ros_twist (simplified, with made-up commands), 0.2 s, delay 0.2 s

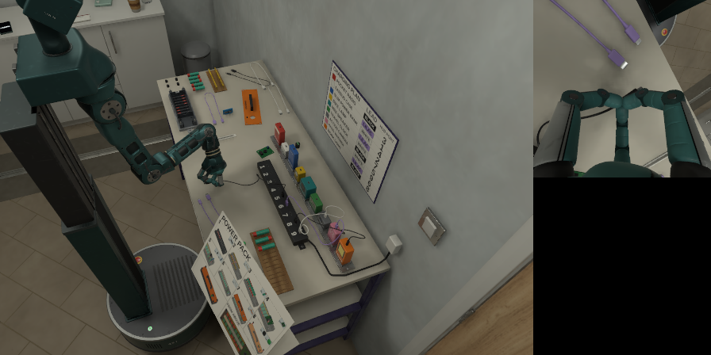R 363 66 37, -17 3 -98, -35 93 9, 2, tips 0 -8 136, 8 5 133, -8 5 136. Base. Camera 204 -963 1298, 23 59 -77, 94 -35 1

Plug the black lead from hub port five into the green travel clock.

twist: {linear: {x: -0.002, y: 0.001, z: 0.008}, angular: {x: 0.00, y: 0.00, z: 0.00}}
gripper: {position: 0.000}
thumb: {thumb_x: 0.000, thumb_y: 0.006, thumb_z: -0.002}
index: {index_x: -0.011, index_y: -0.004, index_z: -0.007}
middle: {middle_x: 0.005, middle_y: -0.003, middle_z: -0.004}
cmd_vel: {linear: {x: 0.000, y: 0.000}, angular: {z: 0.00}}
